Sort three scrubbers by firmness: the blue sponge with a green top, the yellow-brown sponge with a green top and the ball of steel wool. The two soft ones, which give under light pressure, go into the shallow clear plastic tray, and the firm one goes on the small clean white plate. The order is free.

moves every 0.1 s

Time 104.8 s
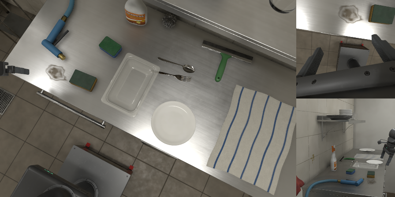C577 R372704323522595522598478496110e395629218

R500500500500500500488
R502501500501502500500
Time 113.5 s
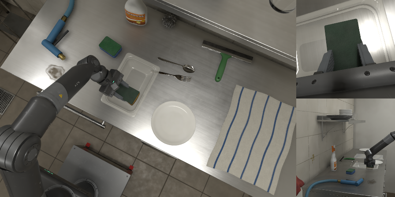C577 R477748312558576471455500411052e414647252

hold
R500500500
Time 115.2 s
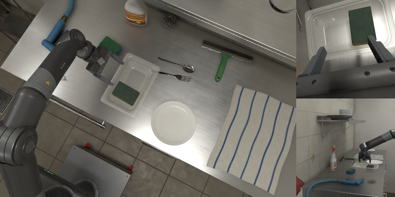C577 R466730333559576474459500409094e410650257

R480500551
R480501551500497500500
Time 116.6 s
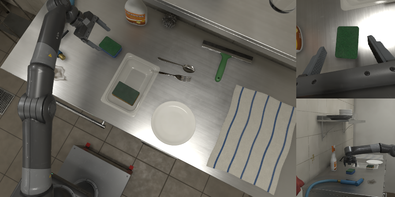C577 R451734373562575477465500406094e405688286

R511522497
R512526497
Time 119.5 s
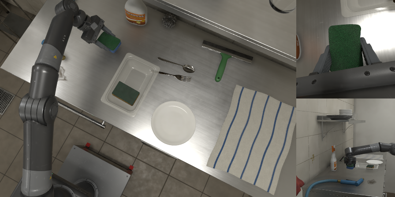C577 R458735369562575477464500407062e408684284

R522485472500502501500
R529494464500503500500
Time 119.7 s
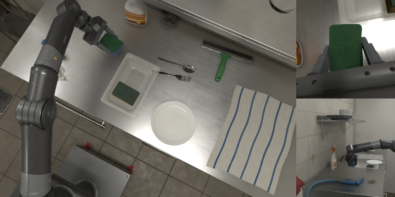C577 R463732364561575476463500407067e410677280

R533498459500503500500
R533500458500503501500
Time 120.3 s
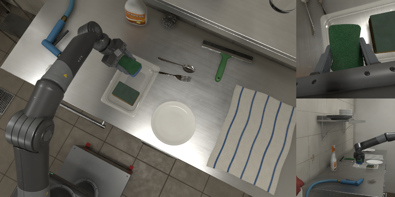C577 R483732338559576473458500409054e418658263

R515516481500502500500
R508523489
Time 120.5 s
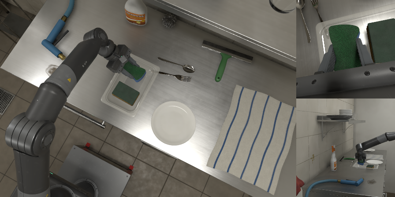C577 R486734334558576472457500410045e419656262

R503528496500501501500
R501528499500501501500
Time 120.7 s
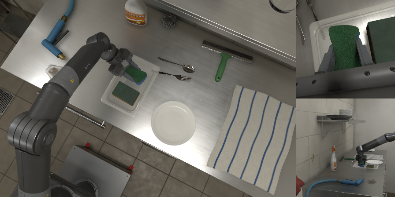C577 R487742332558576471456500410045e420658263

R499522500
R499516500500500500529
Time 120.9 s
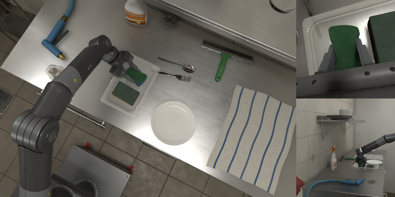C577 R487747332557577471455500411044e421660264

R500508500
hold
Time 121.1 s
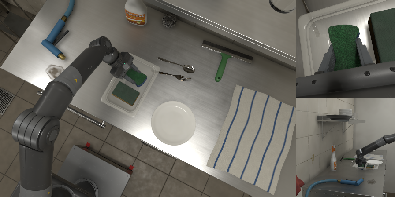C577 R487749332557577471456499410050e421660265

R500500500
hold
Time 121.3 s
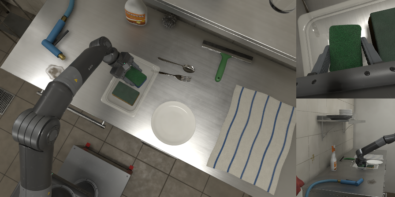C577 R487749332557577471456499410070e421660265

hold
hold
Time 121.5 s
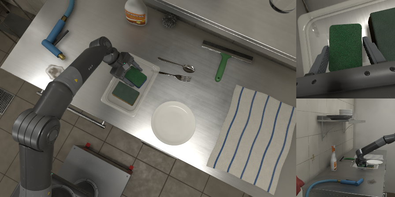C577 R487749332557577471456499410073e421660265

hold
R498489501
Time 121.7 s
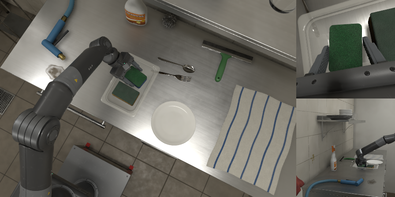C577 R487749332557577471455499410073e421660265

R496479502501499499500
R496475503501494498500
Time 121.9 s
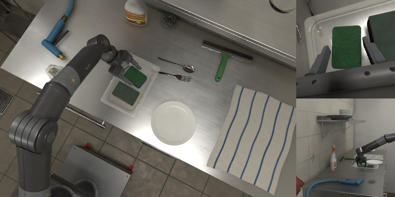C577 R486743333559576473457501410073e420659264

R498478504501488497531
R499477506501484496500
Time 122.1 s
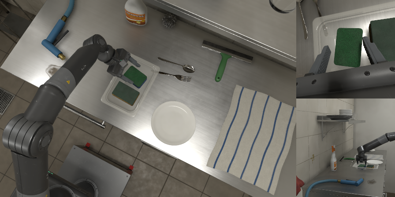C577 R486739334563575479467502406073e418655261

R500478508501482496500
R503481513502481495500
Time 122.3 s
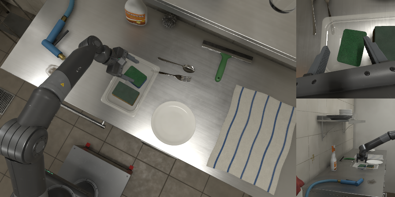C577 R486734336567573489480504402082e416651257

R508485517502481495500
R511490520501481496500
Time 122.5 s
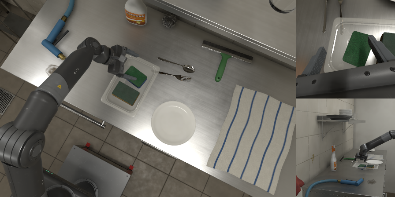C577 R488731340571571500494506400100e416649254

R513494521502482496500
R513497522502482495500
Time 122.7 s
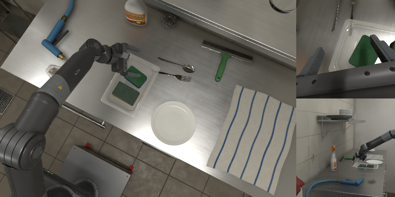C577 R491730345572568510508507401104e417648253

R514498522502482495500
R514499522502481495500
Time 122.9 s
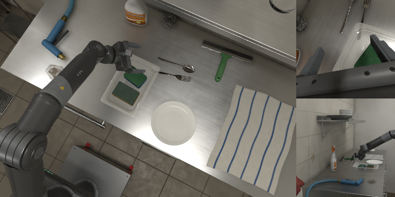C577 R494730349573566521521507403104e418648253

R513498522502481495500
R512498522502481496500
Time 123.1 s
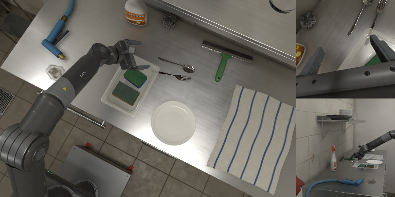C577 R496730354571563532535507407104e419649253

R512498521502482496500
R512499521502482495500
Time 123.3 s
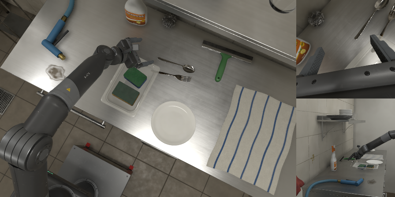C577 R499730359568560542548507412104e421649253

R512499521502481495500
R513498521502481496500
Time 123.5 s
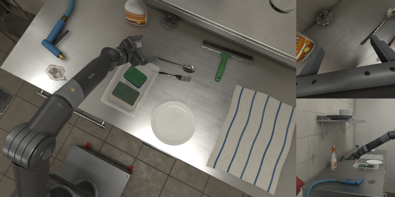C577 R502729363563557552560506420104e423650253

R511498521502482496500
R511499521502482495500
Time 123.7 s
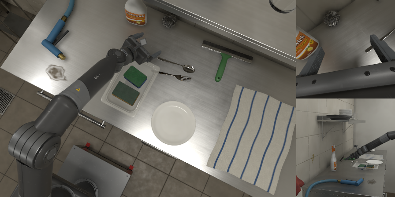C577 R504729368558555561570505429104e425652254

R511499522502481495500e502512513
R510500521501481496500e494516520
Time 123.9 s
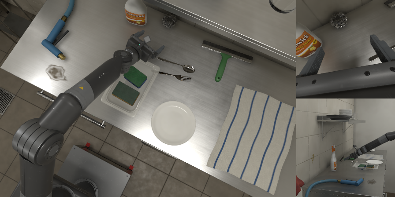C577 R507729372550552569579503439104e426654256

R510498522502482496500e497518520
R511498526502484496500
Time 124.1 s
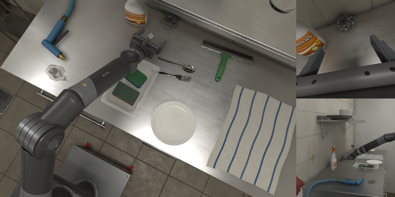C577 R508729377542550575587502450104e425658261

R517499529502487496500
R522502536501492498500
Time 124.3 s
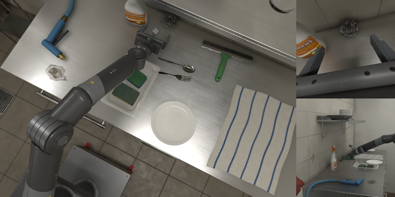C577 R512729384537548579591500458104e430663264

R526504541
R524504539
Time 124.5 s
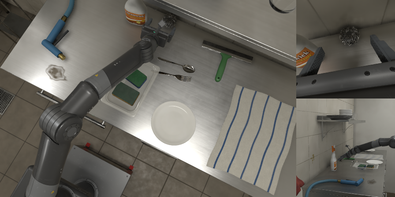C577 R518731393536549579591500459104e433673271

R519503534
R515502527
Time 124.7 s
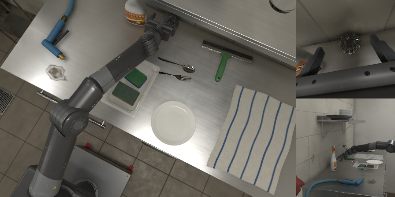C577 R522731399536549579591500459104e435684277

R512503520
R507501511
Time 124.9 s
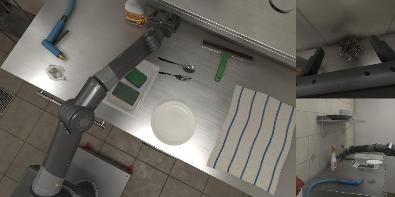C577 R524732403536549579591500459104e438693279

R502500504
hold
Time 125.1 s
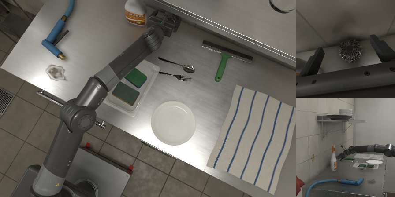C577 R524732403536548580591500459104e438695280

hold
R501507503
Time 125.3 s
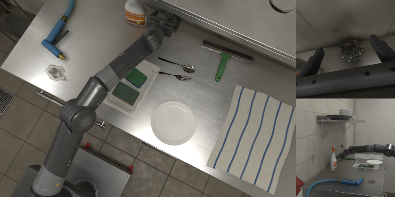C577 R524732403536548580591500459104e438695280

R503515506
R505523509
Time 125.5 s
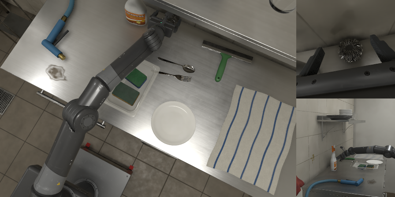C577 R525736405536548580591500459104e440698281

R505526510
R504527509
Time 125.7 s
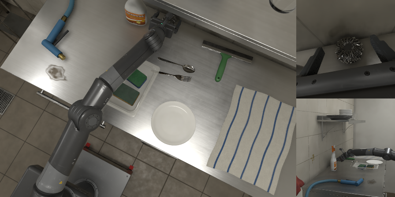C577 R526742407536548580591500458104e442705282

R503523507
R502517504
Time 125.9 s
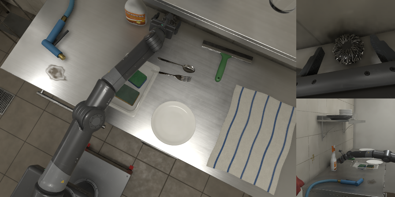C577 R527747408536548580591500459104e444711282

R502512502
R501505502
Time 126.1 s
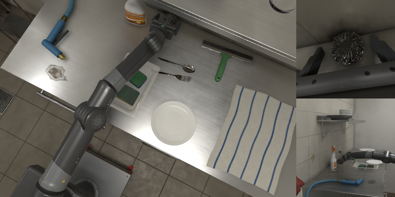C577 R527749409536548580591500458104e445713282

hold
R500500500
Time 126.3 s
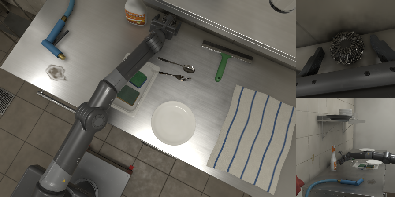C577 R527749409536548580591500459104e445715282

hold
R500499500500500500460
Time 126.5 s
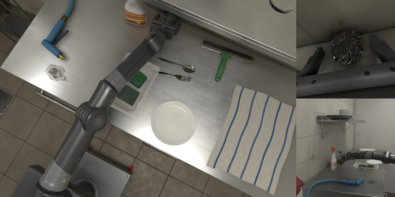C577 R527749409536548580591500458104e445715282

R499499500500500500460
R500500500500500500460
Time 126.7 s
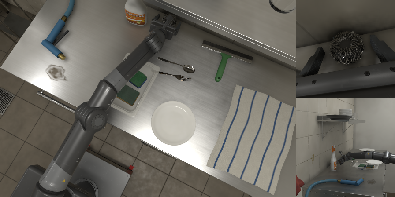C577 R527749409536548580591500458099e445714282

R500500500500500500460
R500500499500500500460
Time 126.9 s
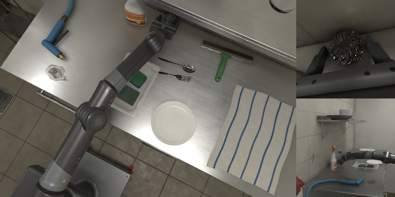C577 R527749409536548580591500458081e445715282

R500499500500500500460
R500499500500500500468
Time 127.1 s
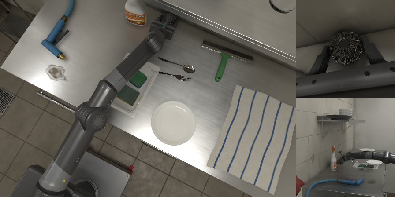C577 R527749409536548580591500459070e445714282

hold
hold
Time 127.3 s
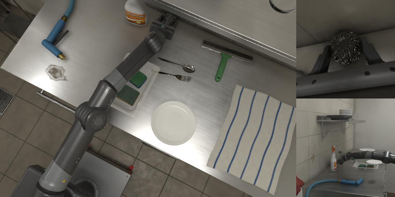C577 R527749409536548580591500458065e445714282

hold
hold
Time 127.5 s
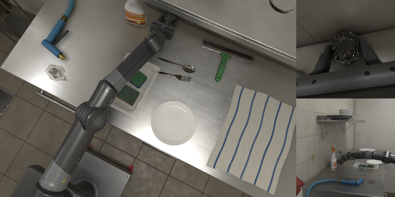C577 R527749409536548580591500458060e445714282

hold
hold
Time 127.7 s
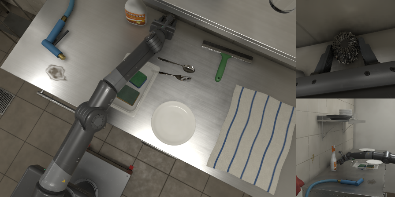C577 R527749409536548580591500458055e445714282

R500491500
R500482499
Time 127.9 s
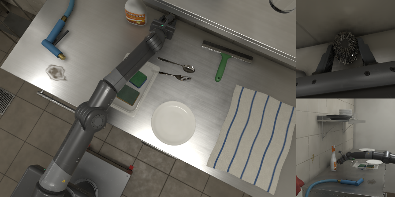C577 R527747409536548580591500458052e445714282

R499472497500502500500
R497469493499504501500
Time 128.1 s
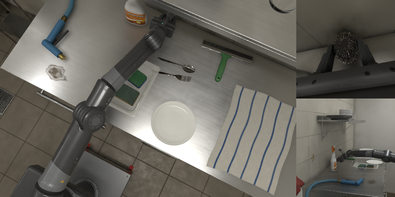C577 R527741408538548579590500457050e444711282

R496464486499506501500
R498467477498506502500
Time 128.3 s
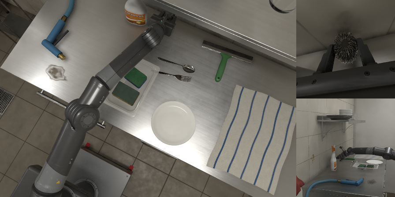C577 R526733405541549577588500453050e439703282

R500476464498507502492
R502488453498508502500
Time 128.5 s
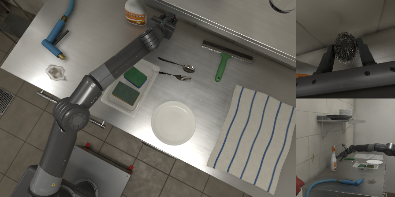C577 R526729396544551574586501448049e434691281

R501495447498508502500
R503500443498508502500
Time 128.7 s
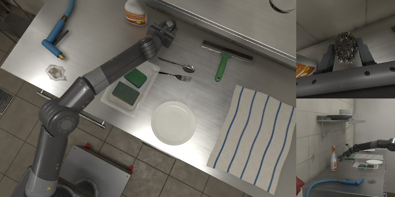C577 R527728384547552571583502444048e428679276

R503502442498508502504
R502502442497508502500e493458470
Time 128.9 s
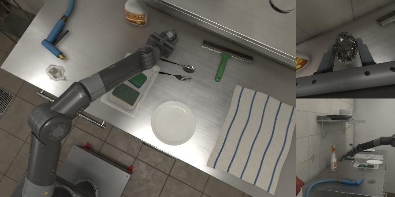C577 R527729372551554567579502439048e426669271

R503501442497508502500e495462469
R504501442498508501500e496467470
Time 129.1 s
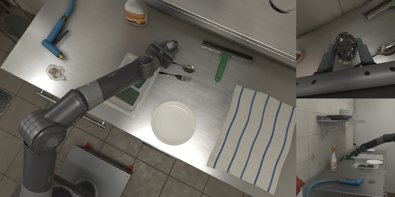C577 R527729363553555564576502435048e425660264

R504502442498508501500e497470469
R503502442498508502500e499472468
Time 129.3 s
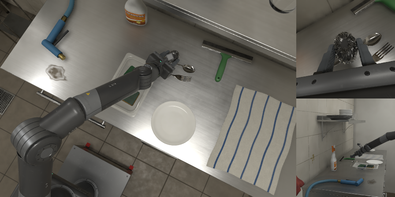C577 R528729348557557560571502430048e425654257

R503502442498508502500e501474466
R503502442498508502500e503476465
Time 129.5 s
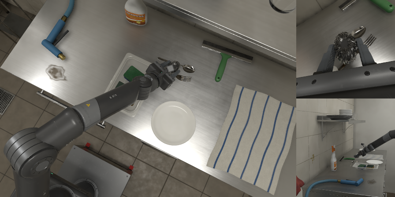C577 R528729336560558555567502426048e425648249

R503502442498508502500e495480472
R502502442498508502500e484485483
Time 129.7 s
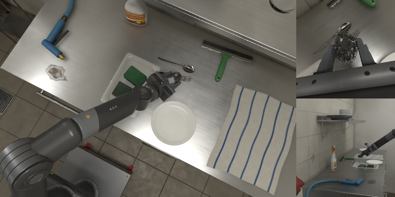C577 R529730323561560551563502422048e425643243

R501503443498508502500e481488488
R502502442498508501500e484488487
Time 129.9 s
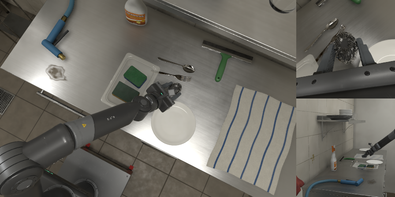C577 R529730311564562546558502419048e420641240

R503502443498508501500e487489485
R502502445498508502500
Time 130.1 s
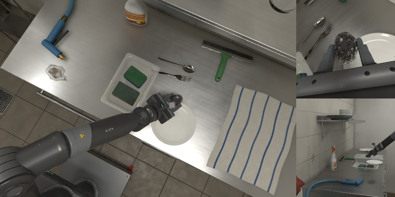C577 R530730299566563542553501415048e417638237

R502504451498507502500
R501508458499506501500
